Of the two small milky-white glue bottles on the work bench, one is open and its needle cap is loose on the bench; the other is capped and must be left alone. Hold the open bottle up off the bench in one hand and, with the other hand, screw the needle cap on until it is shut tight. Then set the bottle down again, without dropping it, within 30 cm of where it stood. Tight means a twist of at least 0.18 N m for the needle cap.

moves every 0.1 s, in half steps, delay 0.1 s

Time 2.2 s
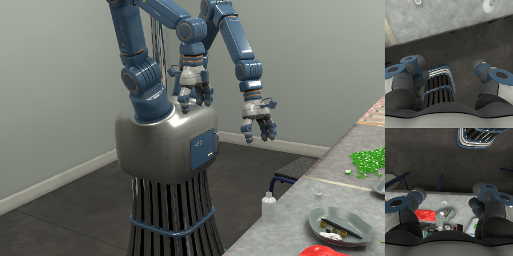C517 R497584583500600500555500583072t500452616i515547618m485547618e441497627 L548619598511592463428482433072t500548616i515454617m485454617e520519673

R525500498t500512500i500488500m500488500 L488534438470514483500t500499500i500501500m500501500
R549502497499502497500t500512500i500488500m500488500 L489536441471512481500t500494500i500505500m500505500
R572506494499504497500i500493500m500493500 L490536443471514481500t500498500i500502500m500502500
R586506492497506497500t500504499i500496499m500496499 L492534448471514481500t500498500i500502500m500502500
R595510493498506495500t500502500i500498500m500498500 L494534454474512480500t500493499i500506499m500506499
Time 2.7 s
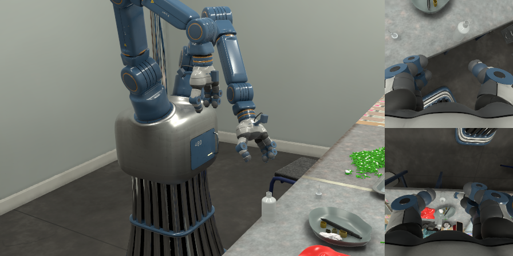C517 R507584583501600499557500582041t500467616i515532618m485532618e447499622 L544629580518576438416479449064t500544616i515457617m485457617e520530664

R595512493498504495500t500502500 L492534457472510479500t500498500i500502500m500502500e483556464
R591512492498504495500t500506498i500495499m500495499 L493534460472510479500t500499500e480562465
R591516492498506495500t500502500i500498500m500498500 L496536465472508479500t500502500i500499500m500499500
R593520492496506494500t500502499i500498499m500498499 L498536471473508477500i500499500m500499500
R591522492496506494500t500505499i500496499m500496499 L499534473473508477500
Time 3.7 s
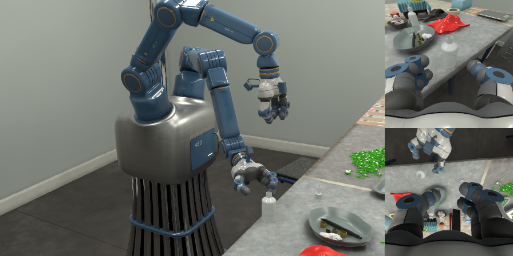C517 R558596578510599495565497576028t500475615i515526617m485526617e485517609 L542648562527527408404497471061t500543616i515459617m485459617e513567650

R579550493497508492500t500498501i500500501m500500501 L501508498493500495500
R573556493497508492500i500500501m500500501
R568560495497508492500
R561568496497508492500
R554574495498508490500
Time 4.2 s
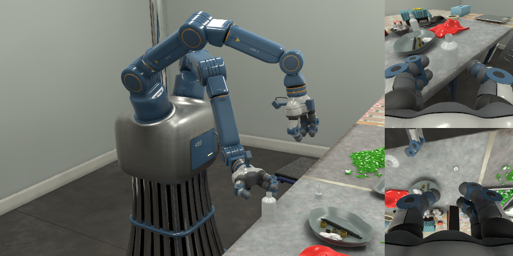C517 R580610576516598492570495571029t500474616i515525618m485525618e503534609 L543650562528521406404500472061t500543616i515459617m485459617e513572649

R546580494498508490500
R537586494498508490500
R528590497497508492500
R520588500497508492500
R511572500497506492500
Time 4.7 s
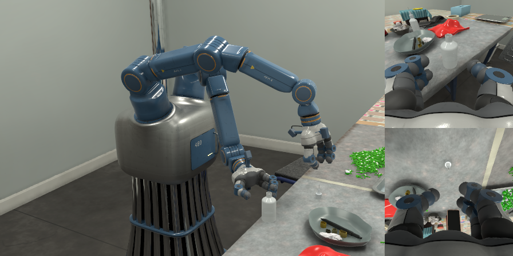C517 R593636575523597488575490565030t500473616i515525618m485525618e514557610 L543650562528521406404500472061t500543616i515459617m485459617e513572649

R503554499498504495500
R501534498500502496500
R500518500
R500508500
hold
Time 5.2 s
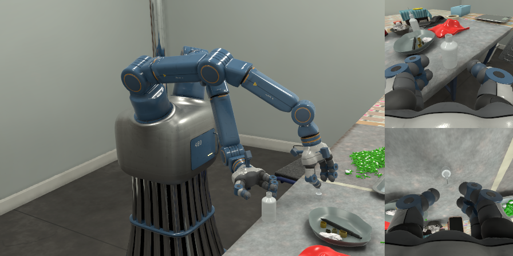C517 R594647575526596487577488563030t500473616i515525618m485525618e515562609 L543650562528521406404500472061t500543616i515459617m485459617e513572649

hold
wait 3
R499498502
hold
hold
hold
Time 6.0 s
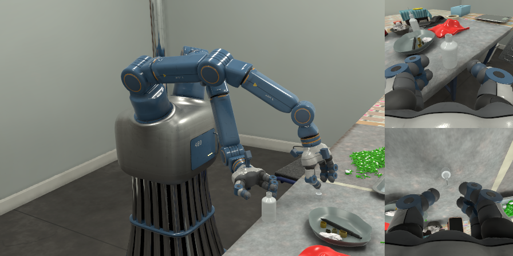C517 R594647575526596487577488563030t500473616i515525618m485525618e515562609 L543650562528521406404500472061t500543616i515459617m485459617e513572649

R497506503t500502500i500499500m500499500 L502504490t500495500i500505500m500505500
R494516504 L506510476
R495526502 L510512467t500495500i500505500m500505500
R497530501 L511514461t500498500i500502500m500502500
R500530500 L512512457t500494499i500505499m500505499
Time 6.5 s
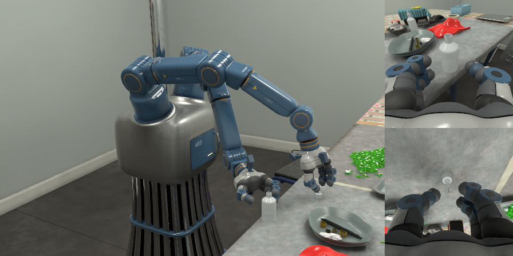C517 R593652576526596487577488563027t500475616i515525618m485525618e515563609 L544652556528521406404500472053t500538616i515463617m485463617e513577650

R499530502 L512510457t500498500i500502500m500502500
R498526499 L511508465t500494499i500505499m500505499
R498518499 L506504476t500501500i500499500m500499500
R500508500
L501500498
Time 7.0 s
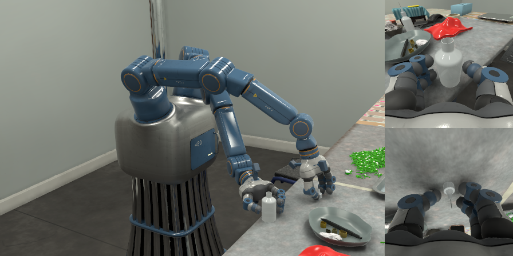C517 R593658575526595486577488563026t500476615i515525618m485525618e516569610 L547655547528521406404500472047t500535615i515466617m485466617e515590651

Rt500498501
hold
Rt500501501i500496500m500496500 Lt500498501i500502501m500502501
R499504502t500504501i500494500m500494500 Lt500496501i500504501m500504501
R499502502
Rt500505500i500494500m500494500 Lt500495500i500505500m500505500
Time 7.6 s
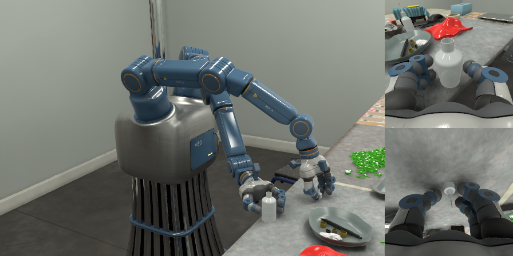C517 R593658575526596486577488563021t500477616i515521618m485521618e516569610 L547655547528521406404500472045t500534616i515466618m485466618e515590651

Rt500506500i500494500m500494500 L500500500t500494500i500506500m500506500
Rt500503498i500497498m500497498 Lt500494500i500506500m500506500
R499500502t500507497i500494497m500494497 Lt500499500i500506500m500501500
R499490502t500510494i500491495m500492495 Lt500497499i500502499m500503499
R500472500t500507497i500493497m500495498 L500498500500498500500t500492496i500505497m500506497
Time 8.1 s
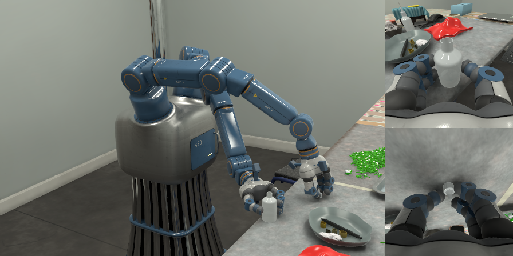C517 R593657576526596486577488563009t500484615i516517617m485513616e516568609 L547655547528521406404500472037t500531617i515472618m485470618e515590651

R500444500500490500500t500502499i498495498m500499500 L499492502500492500500t500487494i500508496m500510496
R499424502500480500500 L501482503500484500500t500487494i500509496m500510496e475482491
R497414501500474500500i496493497 L506472507500474500500t500488495
R496414500500472500500i497494497 L509470510500468500500i500508497
R493420497500470500500t500503499 L514472517500468500500
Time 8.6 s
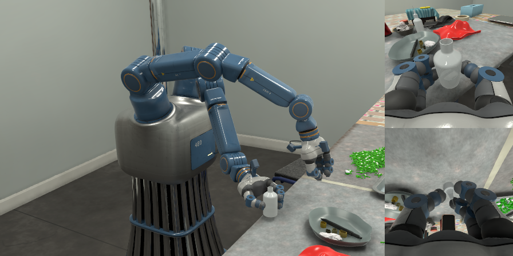C517 R593640576528596490566488574008t500484615i517517618m485512615e513557607 L548651548542521412410499457034t500529615i515472617m485471617e511586650

R489428495500468500500 L522474525500466500500
R485438495500468500500 L528478532501466498500
R479446493500468500500i497495498 L530478535501466498500
R471458492502468501500 L537482540500466500500
R462470488502468501500 L543484547500468500500
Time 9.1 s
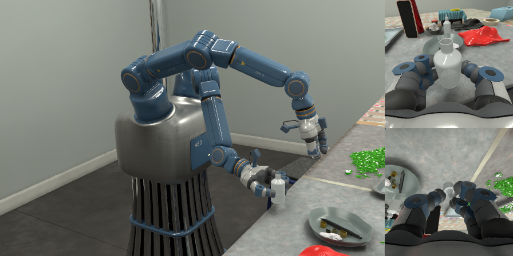C517 R587621574530596500538488592009t500483615i516517618m485512615e503546601 L556644557570521431430500429034t500529615i515472617m485471617e507578649

R452482485500468500500 L547486551500468500500
R444490484500470500500i498494497 L546488549500470500500
R446496483500476500500 L537490540500478500500
R455502487500482500500 L528494532500484500500
R471502492500488500500 L519496521498490499500
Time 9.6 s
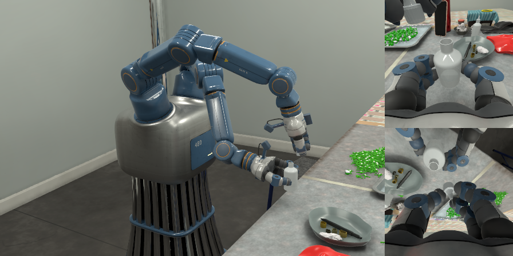C517 R574619570529595508513488598009t500483615i516517618m485512615e491541595 L567641569584521450448500414034t500529615i515472617m485471617e511574649

R485502495502494501500 L510498511498494499500
R492502499502496501500 L505498504
hold
hold
hold
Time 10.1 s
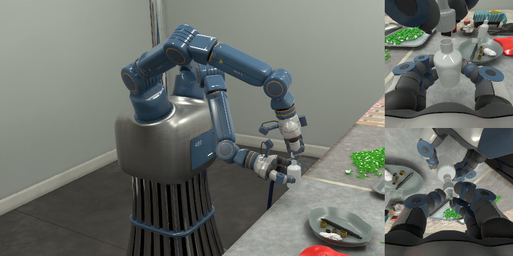C517 R572619569528595509509488599009t500483615i516517618m485512615e490541593 L569641570585521452451500413034t500529615i515472617m485471617e511574649

hold
R500508500505500504500
R502516501508500508500
R502516501
R500512500
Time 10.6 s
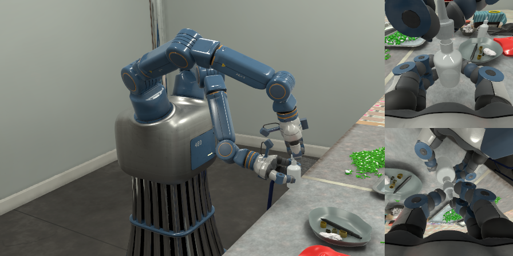C517 R572622569525596513510484598009t500483615i516517618m485512615e492545593 L569641570585521452451500413034t500529615i515472617m485471617e511574649

R498510499500500500500
R498510499
R500506500
hold
hold
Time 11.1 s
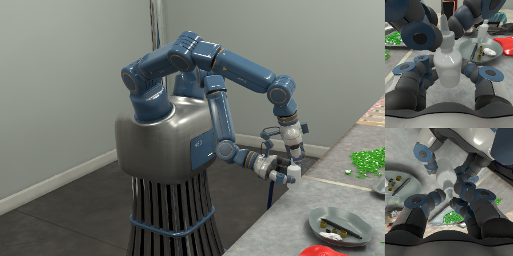C517 R572624569525596513510484598009t500483615i516517618m485512615e492546593 L569641570585521452451500413034t500529615i515472617m484471617e511574649

R499500502498508510500
R500502500493514521500
R502502501490516522500
R502502501490516522500i497494497
R500502500490516524500t500503499
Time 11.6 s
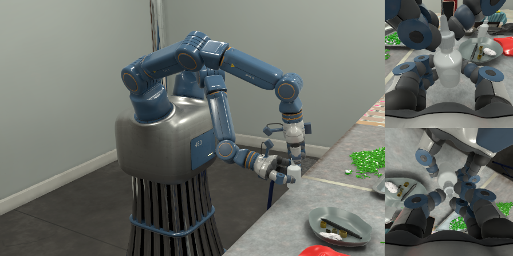C517 R572624569512599506522491597008t500484615i516517618m485512615e498547597 L569641570585521452451500413034t500529615i515472617m484471617e511574649

R500502500490518522500
R500500500494536513500t500504498i497493497m500499500
R499500497498556504500t500505497m500498499
R497500497500562500500t500503498i497495497m500501500
R497500497500564500500t500502499i496495498
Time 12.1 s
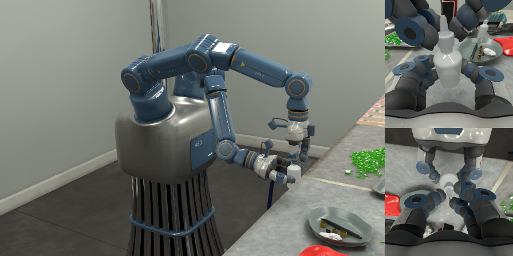C517 R572625568500600500555500584007t500484615i516517617m485511615e506550603 L569641570585521452451500413034t500529615i515472617m484471617e511574649

R497500497500564500500
R496500498500564500500m500500501
R495500498500564500500t501503498m500499500
R496500498500564500500i496495497m500499500
R496500500500564500500
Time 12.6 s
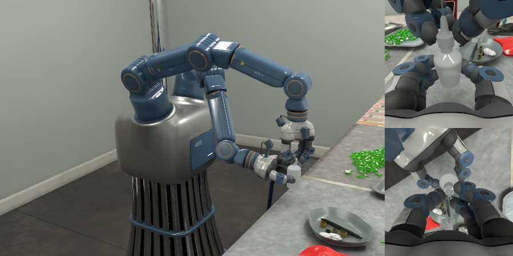C517 R571625567500600500595500531008t500483615i516516618m485512616e507549604 L569641570585521452451500413034t500529615i515472617m484471617e511574649

R494500499499564502500t501503499
R496500500500564500500
R496500500500564500500
R496500500500564500500
R495500502500564500500
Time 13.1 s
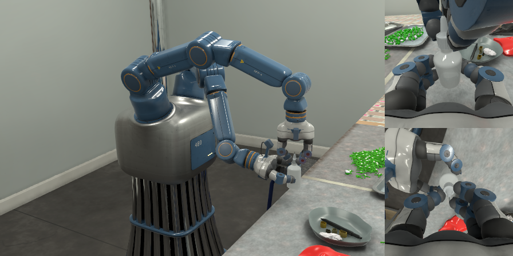C517 R570625567500600500597500475008t500483616i516516617m485512616e507547605 L569641570585521452451500413034t500529615i515472617m484471617e511574649

R495500502500564500500
R497500503497564501500
R497500503499564502500
R497500503500564500500t501503498i495496498
R497500503500564500500t501503498
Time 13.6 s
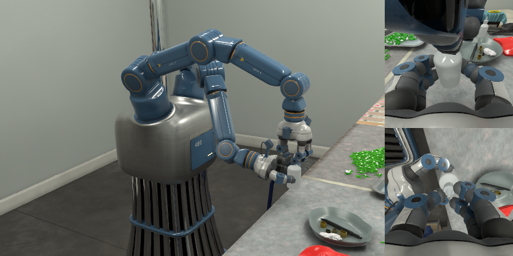C517 R569625568500600500560500420008t500483616i516516617m485512616e509545608 L569641570585521452451500413034t500529615i515472617m484471617e511574649

R496500505500564500500t501503498
R498500505500564500500t501504498
R498500504500564500500t501504498i496495498
R498500504500564500500t501504498
R498500504500564500500t501504498
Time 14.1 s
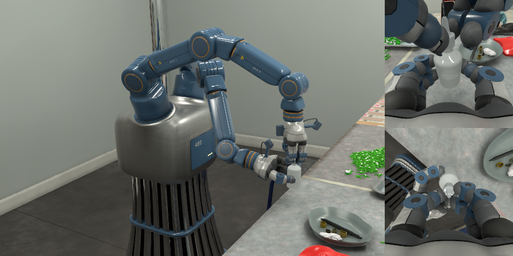C517 R569625569500600500508500400009t500483615i515516617m485512616e510543610 L569641570585521452451500413034t500529615i515472617m485471617e511574649

R500500504500564500500t501504498
R500500504500564500500
R500500504499564502500t501505497i496494497m500499499
R500500504499564502500t501504498i496495498
R502500505498564499500t501505498
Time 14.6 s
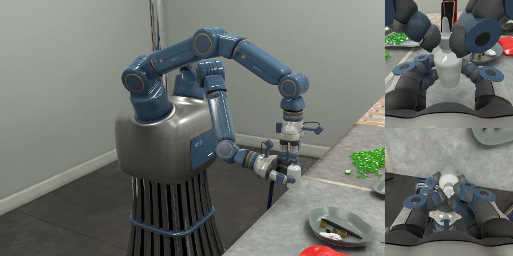C517 R569625570500600500449500414008t500483615i515516617m485512615e512542614 L569641570585521452451500413034t500529615i515472617m485471617e511574649

R501500503500564500500t501504498
R503500503500564500500t501504498m500501500
R503500503500564500500t501505498i496494497m500499500
R501500503500564500500t501504498i496495497m500501500
R504500502500564500500t501505498
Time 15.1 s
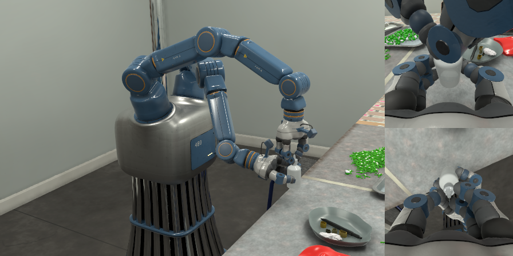C517 R570625571500600500408500460008t500483615i515516618m485511615e514543617 L569641570585521452451500413034t500529615i515473617m485471617e511574649

R504500502500564500500t501506497i496494497m500499500
R504500502500564500500t501504498i496495498m500501501
R503500499500564500500t501504498
R503500499500564500500t501503498i497494497
R503500499500564500500t501504498
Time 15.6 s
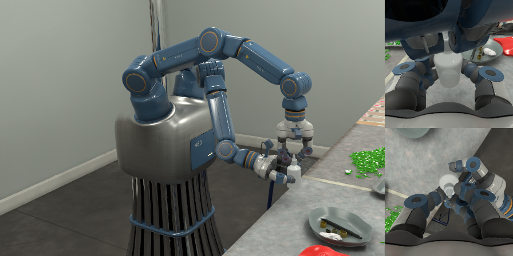C517 R571625571500600500404500527008t500483615i515517618m485512615e517545620 L569641570585521452451500413034t500529615i515473617m485471617e511574649

R503500499500560500500t501503498i497494497
R502500501500536500500
R500500500500512500500
Rt501503499
Rt501504499
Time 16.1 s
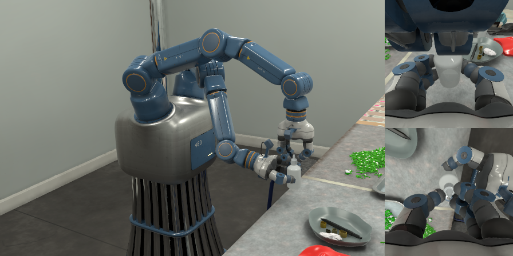C517 R571625571500600500415500553009t500483615i515517618m485512616e518546621 L569641570585521452451500413034t500529615i515473617m485471617e511574649

Rt500503499i498496498 Lt500486494i501509497m501512496
Rt500501499i499498499 Lt500479490i501515494m501517493
Rt500499499i500501500 Lt500478488i501517493m501519492
Rt500498500i500501500m500502500 Lm500519491
Rt500498500i500502500m500503500
